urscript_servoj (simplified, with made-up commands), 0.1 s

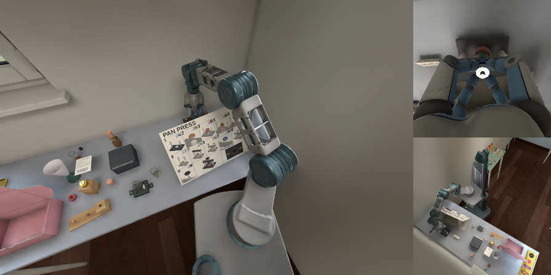R joints 29 -58 46 66 -1 68 152, 634 161 930, 0 0 -100, -53 -84 0, 27, tips 0 -22 157, 23 0 157, 0 24 157, -22 0 158. Torso joints 593. Base. Head -6 54. Camera 12 156 1555, 58 -6 -81, -10 -100 0
servoj([0.5072, -1.0169, 0.7947, 1.1518, -0.0106, 1.1943, 2.6548])
rq_move(213)
set_thumb([0.000, -0.022, 0.157])
set_index([0.023, 0.000, 0.157])
set_middle([0.000, 0.024, 0.157])
set_ring([-0.022, 0.000, 0.158])
set_torso([0.593])
set_base([0.000, 0.000, 0.0000])
set_head([-0.0982, 0.9501])

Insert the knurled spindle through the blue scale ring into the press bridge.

servoj([0.5153, -1.0252, 0.7999, 1.1429, -0.0100, 1.2000, 2.1833])
rq_move(199)
set_thumb([0.000, -0.027, 0.158])
set_index([0.028, 0.000, 0.157])
set_middle([0.000, 0.027, 0.158])
set_ring([-0.027, 0.000, 0.158])
set_base([0.000, 0.000, 0.0001])
